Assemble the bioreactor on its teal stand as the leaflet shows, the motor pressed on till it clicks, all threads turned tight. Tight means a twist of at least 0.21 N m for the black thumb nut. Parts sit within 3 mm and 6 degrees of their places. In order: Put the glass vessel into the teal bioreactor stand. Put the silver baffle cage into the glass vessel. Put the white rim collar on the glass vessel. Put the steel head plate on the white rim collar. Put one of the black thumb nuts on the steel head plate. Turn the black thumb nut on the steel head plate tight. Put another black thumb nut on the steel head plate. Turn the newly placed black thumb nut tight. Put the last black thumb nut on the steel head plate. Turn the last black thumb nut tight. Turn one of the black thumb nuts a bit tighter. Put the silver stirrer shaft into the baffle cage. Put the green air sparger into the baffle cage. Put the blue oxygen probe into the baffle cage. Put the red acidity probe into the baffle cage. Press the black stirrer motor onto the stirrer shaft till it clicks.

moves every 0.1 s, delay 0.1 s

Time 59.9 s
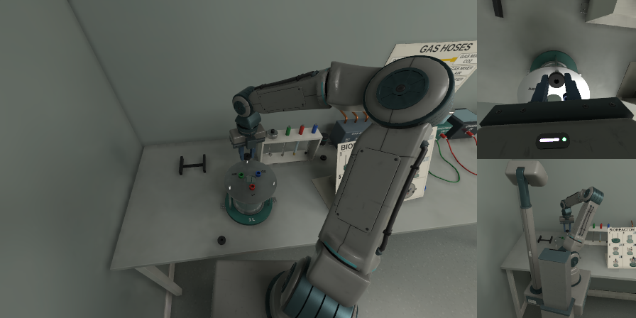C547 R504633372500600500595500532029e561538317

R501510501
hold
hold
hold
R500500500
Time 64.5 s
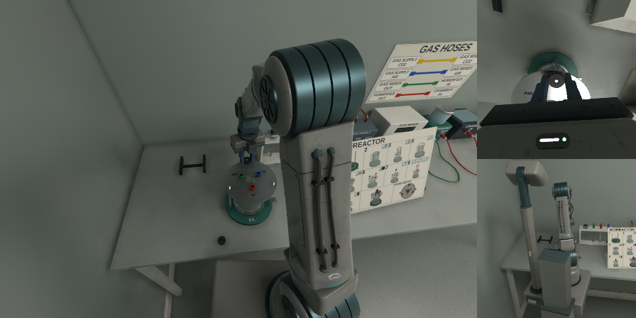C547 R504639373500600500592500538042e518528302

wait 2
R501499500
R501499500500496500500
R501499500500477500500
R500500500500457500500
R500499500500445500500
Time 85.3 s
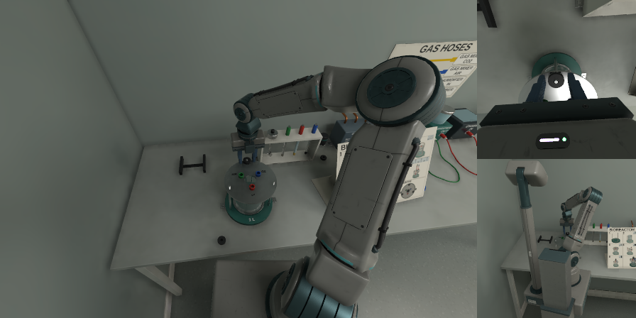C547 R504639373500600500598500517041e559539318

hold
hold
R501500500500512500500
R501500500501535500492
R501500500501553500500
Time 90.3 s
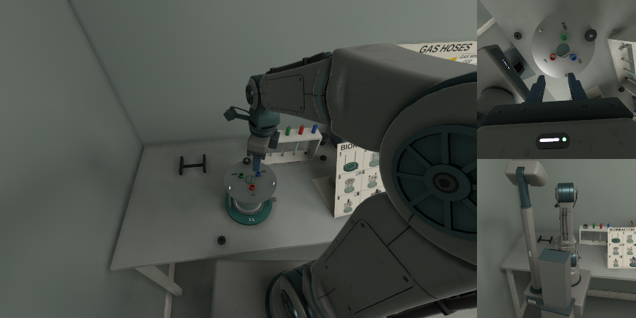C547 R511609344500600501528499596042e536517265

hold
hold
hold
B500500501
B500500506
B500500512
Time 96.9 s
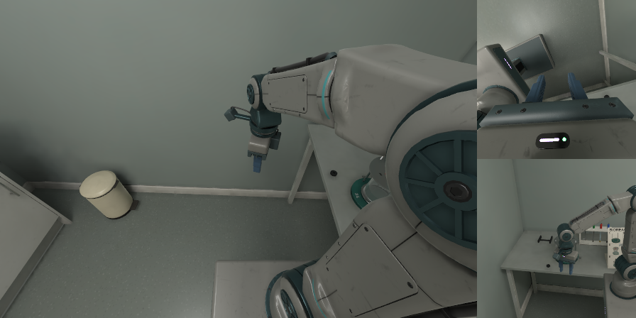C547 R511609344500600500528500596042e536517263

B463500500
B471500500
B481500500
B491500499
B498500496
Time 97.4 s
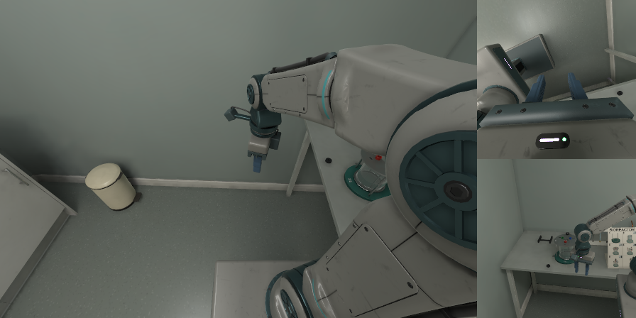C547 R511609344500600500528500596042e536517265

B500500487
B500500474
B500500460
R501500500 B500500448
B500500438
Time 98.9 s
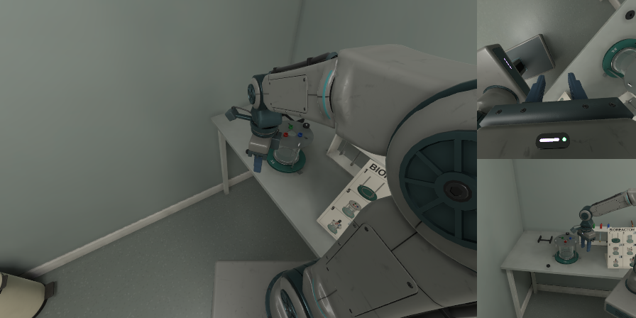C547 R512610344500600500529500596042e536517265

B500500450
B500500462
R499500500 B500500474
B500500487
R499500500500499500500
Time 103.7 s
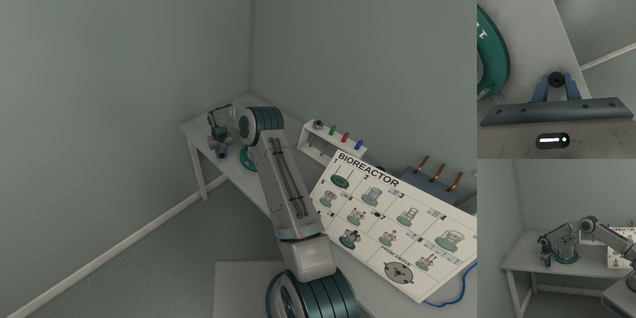C547 R475678416500600500407500464029e511577348

R512449495500471500500e522470491
R517445495500459500500
R519446493499452499500
R519447493499449499500
R519449493499449499500
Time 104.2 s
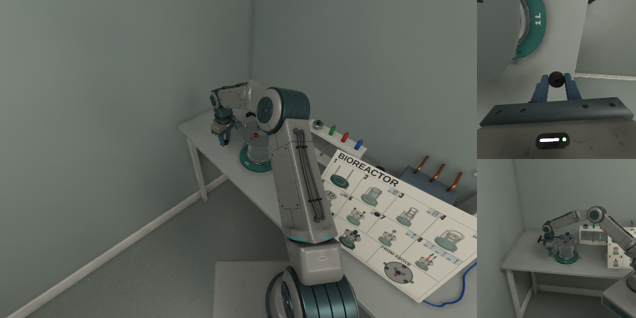C547 R481653414500600500444500417029e521563343

R520450493499449499500
R521452492499449499500
R526459491499448499500
R532467490499448500500
R541482487499448500500e539486485
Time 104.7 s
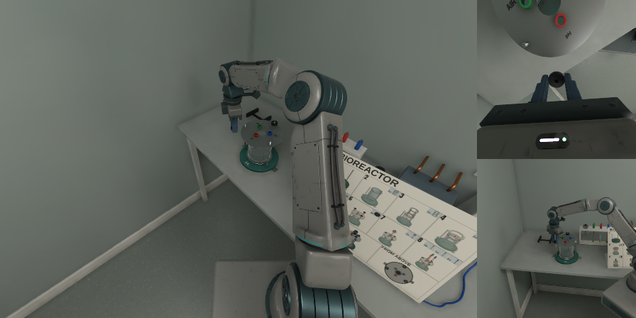C547 R494628409500600500538500407029e537550334

R548493484499449500500e543488484
R553502482499449499500e545490482
R553503482499449499500
R550505483499451499500
R545507485499456500500
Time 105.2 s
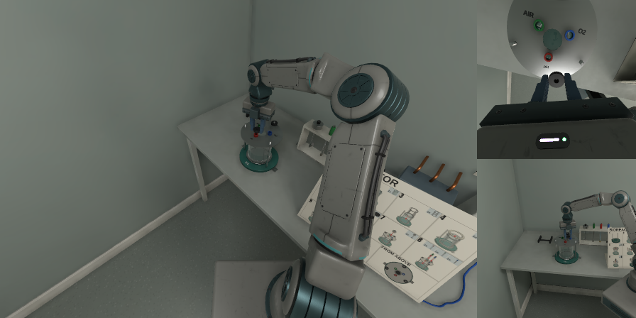C547 R519627402500600501595500469029e558545326

R532511489499468500500
R519514493499480500500
R508510497499491500500
hold
R500500500500500500500
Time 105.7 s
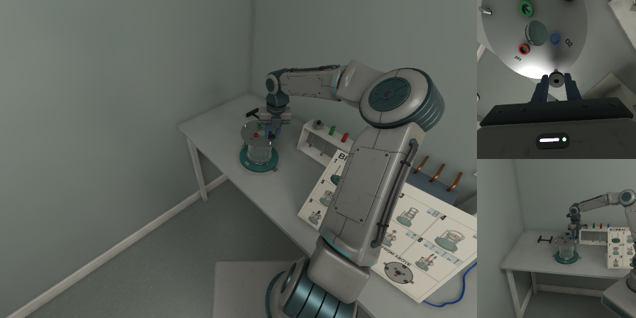C547 R529632398500600500600500502029e566545323

hold
hold
hold
R500505500
R500511500
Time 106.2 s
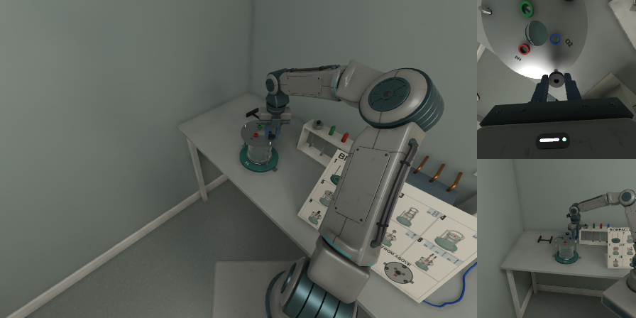C547 R529632398500600500600500501029e566546324

R500514499
R500511499
R501506500
R501502500
hold
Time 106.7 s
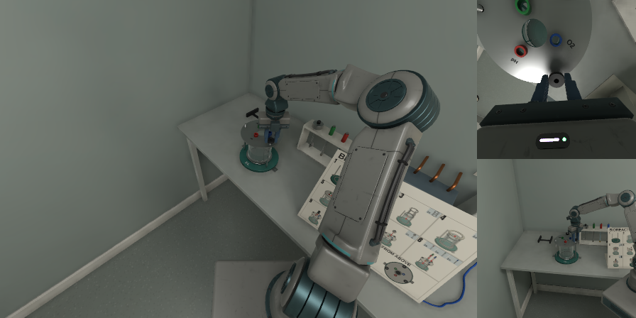C547 R529637398500600500600500501029e567547325

hold
R500504500
R500507500500503500500
R500507500500522500500
R501503500501544500500
R501501500501557499500
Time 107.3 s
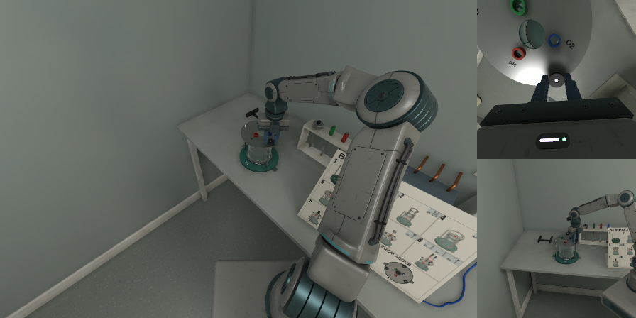C547 R529639398500600500599500483029e564546325

R501501499501560500500
R501501499501560500500
R501500499501560500500
R501500499500560500500
R501500499500560500500
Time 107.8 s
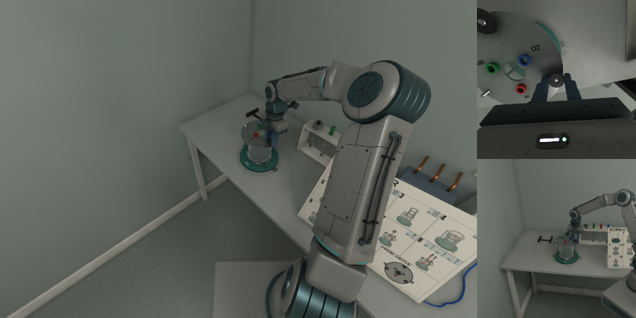C547 R529639398500600500546500411029e557542323

R502500499501560500500
R502500499501560500500
R502500499501560500500e486495498
R502499499501560500500
R502499499501560500500
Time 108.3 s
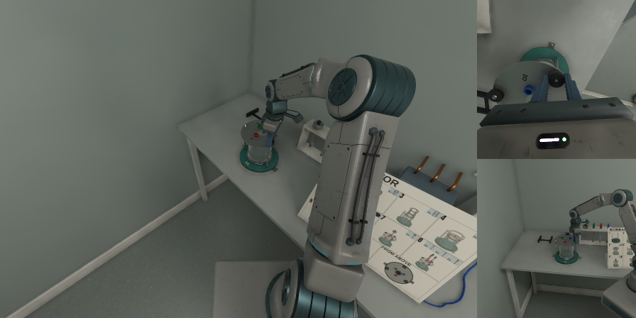C547 R529639398499600500439500421029e547539322

R502499499501560500500
R502499499500560500500
R502499499500560500500
R501499499500560500500
R501499499500560500500
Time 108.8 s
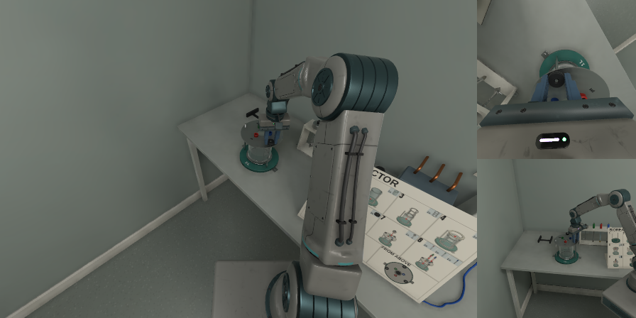C547 R529639398500600500400500501029e540537321

R501499499500560500500
R501499499501560500500
R501498499501560500500
R501498499501560500500
R501498499501560501500
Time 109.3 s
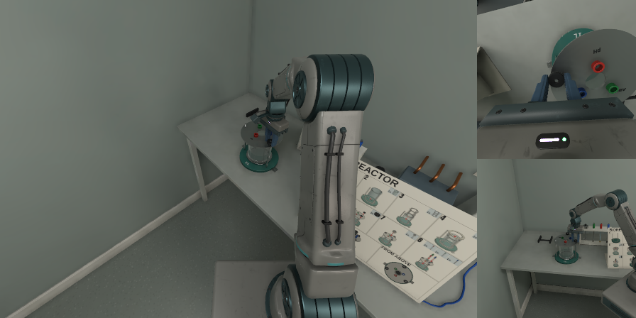C547 R529640398500600500459500591029e531537320

R501498499501560501500
R501498499501560500500
R501498499500560500500
R501498499500560500500e488501499
R501498499501560500500
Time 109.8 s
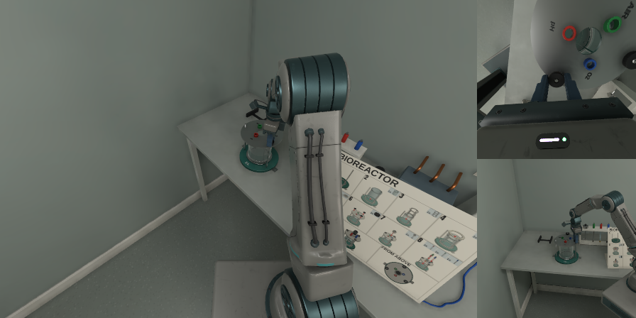C547 R529640398500600500548500588029e524538320

R501498499501560500500
R501498499500557500500
R501498499500546500500
R501498499500532500500e483504500
R501498499500517500500
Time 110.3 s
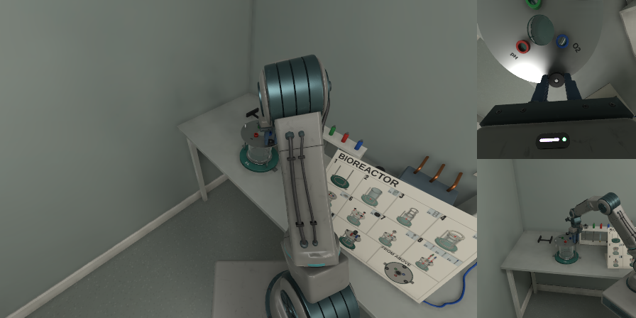C547 R529640398500600500600500505029e516539320

hold
hold
hold
R501498499500500500512
hold
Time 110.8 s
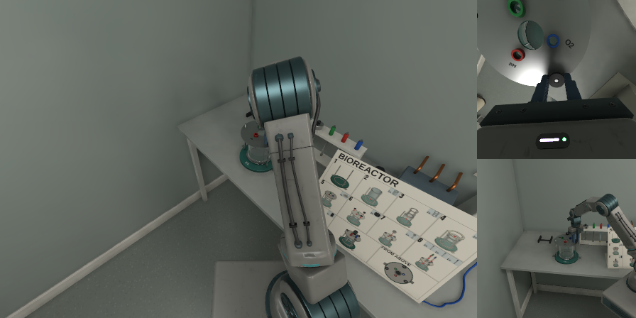C547 R529640398500600500600500495029e514540320

hold
hold
R500500501
R500499501500499500500e495502501
R500499500500487500500e494503500
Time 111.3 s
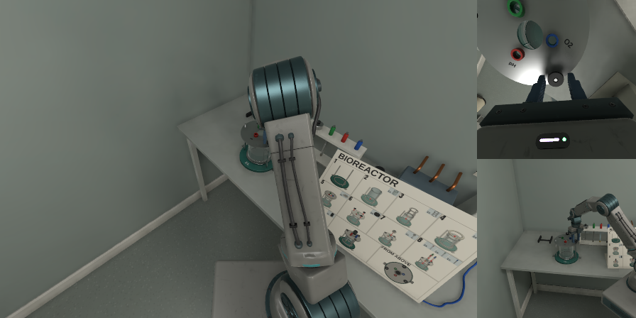C547 R529639398500600500600500495041e515540320

R499500500500466500500
R500500500500450499500
R501499500500443499500
R501499500500442500500
R500500500499442500500
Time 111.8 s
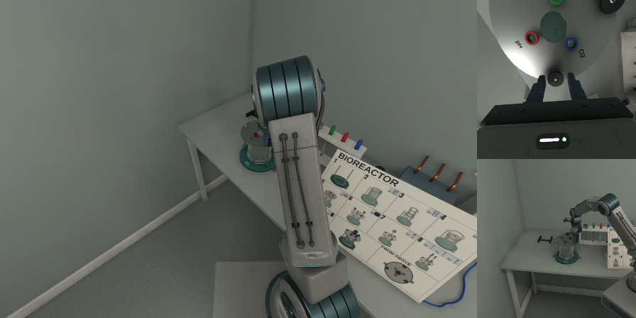C547 R529639398500600500580500560041e518538320

R501500500499442500500
R500500500500442500500
R500499500500442500500
R500500500500442500500
R500500500500442499500
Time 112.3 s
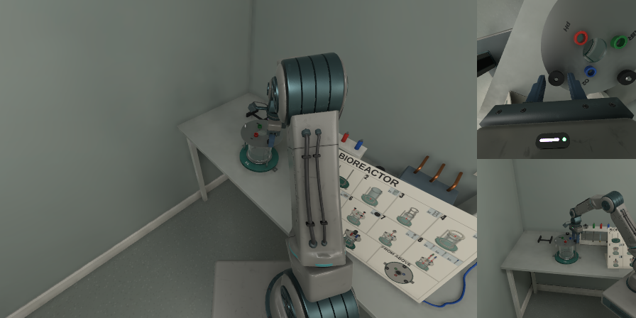C547 R529638398500600500493500600041e526537320

R500500500500442500500
R500500500499442500500
R501500500499442499500
R500501500499442499500
R500500500500442500500
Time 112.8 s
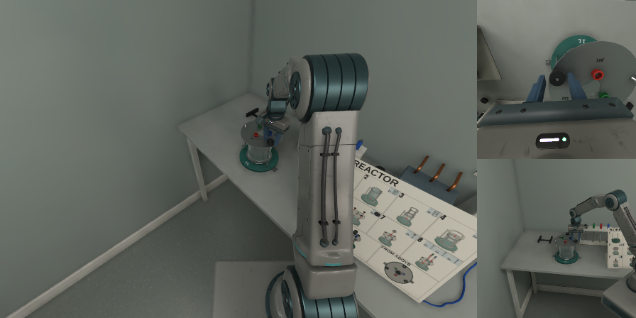C547 R529639398500600500412500548041e533537320

R500500500499442500500
R501500500499442500500
R500500500499442500500
R500500500500442500500
R500500500500442500500
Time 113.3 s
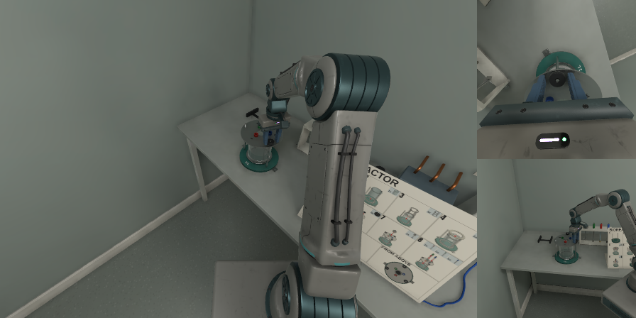C547 R529638398500600499412500452041e540537321

R500501500500442499500
R500500500499442499500
R500500500499441500500
R500500500499442500500e520504502
R501501500500442500500
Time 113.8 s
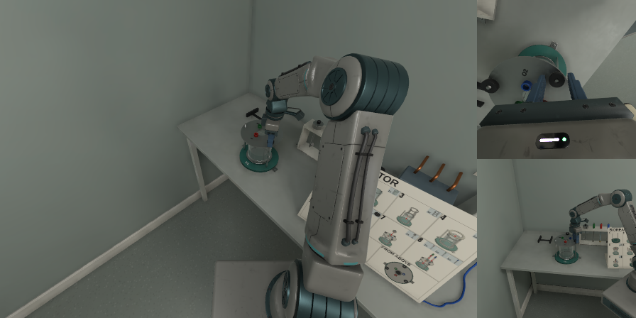C547 R529638399500600500484500401041e546539322

R500501500500442500500
R500501499499442500500
R500500500499442499500
R500500500499442500500
R500500500499442500500e522511504
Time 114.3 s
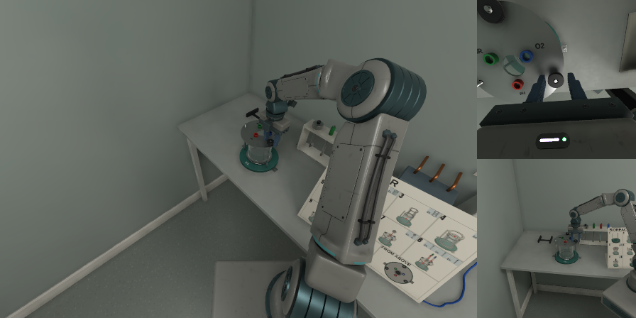C547 R529639399500600500581500441041e557542323

R500501500499442500500
R500500500500449500500
R499500500500462500500
R500500500500477500500
hold
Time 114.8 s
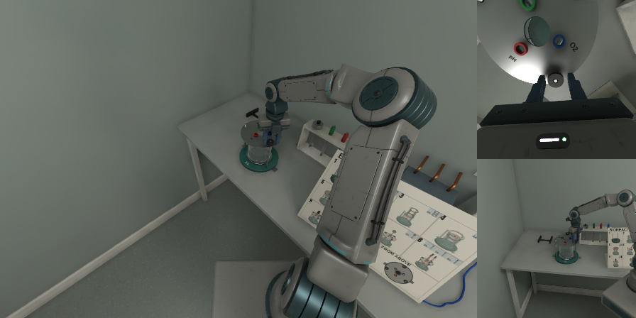C547 R529639398500600500598500520041e565546325

R501500500500497500500
hold
R499500500500500500481
hold
hold
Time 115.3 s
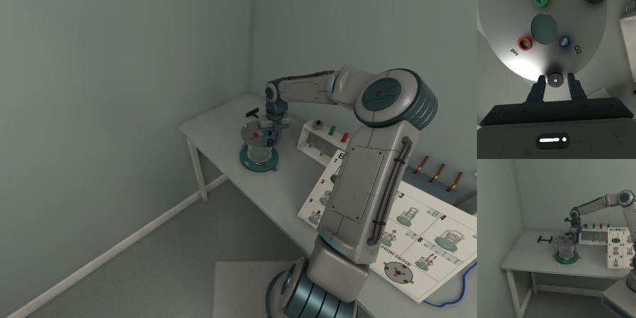C547 R529639399500600500597500526029e565546325

hold
R501500500500512500500
R501500500500534500492
R501500500500551500500
R501500500501558500500
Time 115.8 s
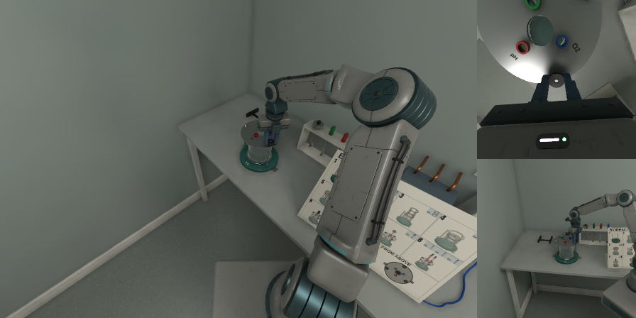C547 R529639399500600500600500497028e562545325

R502500500501559500500
R502499500501559500500
R502499500501558500500
R501499500501558500500
R501499500501558500500
